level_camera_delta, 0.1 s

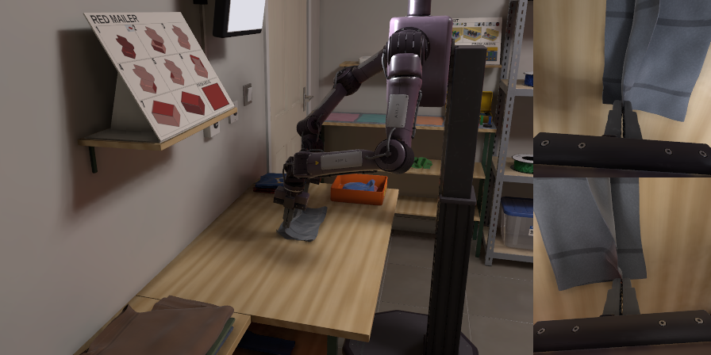R 125 680 1791, -17 98 5, -95 -18 27, 2. L 53 680 1539, -17 98 5, 95 18 -26, 2. Base. Camera 1512, -1 32 95, 100 2 0

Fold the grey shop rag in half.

R491515503499500498499 L491515503500500498499 B500500500
